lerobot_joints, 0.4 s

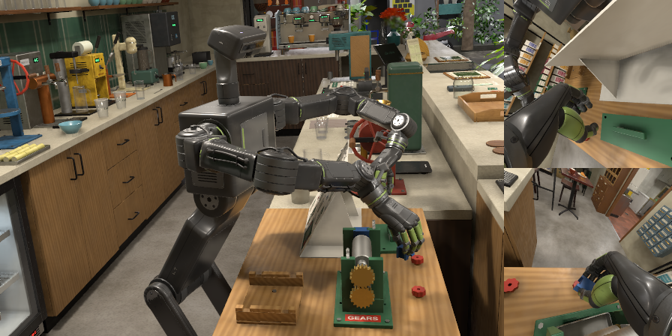R joints 90 26 -106 100 -134 65 -75, 549 -45 139, 5 20 -98, 98 -20 1, 22, tips 16 29 124, 21 66 126, 4 65 125, -12 63 122, -28 61 109. L joints 89 65 -99 99 129 -72 -102, 407 244 168, 16 -15 -98, 54 84 -4, 32, tips 15 -24 124, 21 -70 125, 4 -70 125, -12 -71 121, -28 -72 109. Torso joints 452. Base. Camera 861 -1384 767, -47 84 -28, 88 47 -7
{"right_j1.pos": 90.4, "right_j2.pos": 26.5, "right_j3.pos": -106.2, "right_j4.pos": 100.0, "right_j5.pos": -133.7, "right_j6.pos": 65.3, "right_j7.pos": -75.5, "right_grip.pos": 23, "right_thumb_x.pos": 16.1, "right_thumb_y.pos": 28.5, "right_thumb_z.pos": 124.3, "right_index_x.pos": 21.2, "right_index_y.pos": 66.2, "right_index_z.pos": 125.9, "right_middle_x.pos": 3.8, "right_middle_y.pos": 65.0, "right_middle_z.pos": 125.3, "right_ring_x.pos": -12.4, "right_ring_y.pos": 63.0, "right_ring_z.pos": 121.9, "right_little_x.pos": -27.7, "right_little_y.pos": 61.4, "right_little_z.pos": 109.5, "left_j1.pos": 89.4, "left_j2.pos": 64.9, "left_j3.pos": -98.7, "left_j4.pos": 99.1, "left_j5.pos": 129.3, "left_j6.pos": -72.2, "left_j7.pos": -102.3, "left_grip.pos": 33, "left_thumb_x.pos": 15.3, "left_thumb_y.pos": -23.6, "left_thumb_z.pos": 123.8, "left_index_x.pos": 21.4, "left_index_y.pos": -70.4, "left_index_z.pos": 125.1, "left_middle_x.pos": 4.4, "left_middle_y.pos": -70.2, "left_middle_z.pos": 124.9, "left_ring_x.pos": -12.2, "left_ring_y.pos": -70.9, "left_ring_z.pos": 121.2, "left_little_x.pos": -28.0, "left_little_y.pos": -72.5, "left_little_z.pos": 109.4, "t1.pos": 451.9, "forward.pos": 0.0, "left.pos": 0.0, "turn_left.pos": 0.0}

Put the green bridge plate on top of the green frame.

{"right_j1.pos": 97.1, "right_j2.pos": 32.3, "right_j3.pos": -101.8, "right_j4.pos": 111.7, "right_j5.pos": -125.0, "right_j6.pos": 91.6, "right_j7.pos": -52.9, "right_grip.pos": 7, "right_thumb_x.pos": 14.9, "right_thumb_y.pos": 47.9, "right_thumb_z.pos": 118.3, "right_index_x.pos": 20.2, "right_index_y.pos": 53.7, "right_index_z.pos": 121.9, "right_middle_x.pos": 4.0, "right_middle_y.pos": 59.5, "right_middle_z.pos": 123.3, "right_ring_x.pos": -12.4, "right_ring_y.pos": 59.1, "right_ring_z.pos": 120.5, "right_little_x.pos": -27.7, "right_little_y.pos": 61.4, "right_little_z.pos": 109.5, "left_j1.pos": 83.9, "left_j2.pos": 51.6, "left_j3.pos": -102.8, "left_j4.pos": 81.4, "left_j5.pos": 126.0, "left_j6.pos": -86.5, "left_j7.pos": -130.0, "left_grip.pos": 33, "left_thumb_x.pos": 15.4, "left_thumb_y.pos": -23.5, "left_thumb_z.pos": 123.8, "left_index_x.pos": 21.3, "left_index_y.pos": -70.5, "left_index_z.pos": 125.1, "left_middle_x.pos": 4.4, "left_middle_y.pos": -70.2, "left_middle_z.pos": 124.8, "left_ring_x.pos": -12.1, "left_ring_y.pos": -70.9, "left_ring_z.pos": 121.1, "left_little_x.pos": -27.9, "left_little_y.pos": -71.8, "left_little_z.pos": 109.4, "t1.pos": 451.0, "forward.pos": 0.2, "left.pos": 0.0, "turn_left.pos": 0.0}
